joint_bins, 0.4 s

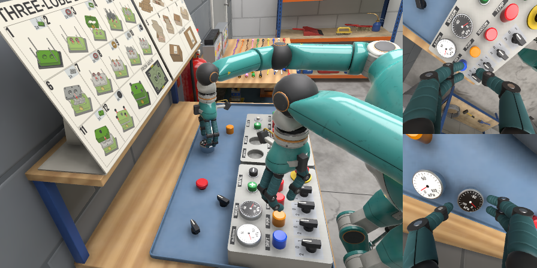R joints 116 33 -74 55 -90 89 108, 648 -38 877, 7 2 -100, -50 87 -1, 62, tips 0 -40 146, 12 39 147, -12 38 147. L joints 128 103 -83 119 -68 95 -97, 410 339 988, 0 0 -100, -79 -62 0, 21, tips 0 20 145, 12 -18 147, -12 -19 147. Torso joints 380. Base. Camera 460 786 1435, 20 -82 -54, -98 -19 -8

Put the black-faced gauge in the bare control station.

123 126 126 128 126 123 129 107 128 132 128 128 124 128 128 124 128 128 128 128 128 128 128 128 43 128 128 128 128 128 128 128 128 128 128 128 128 128
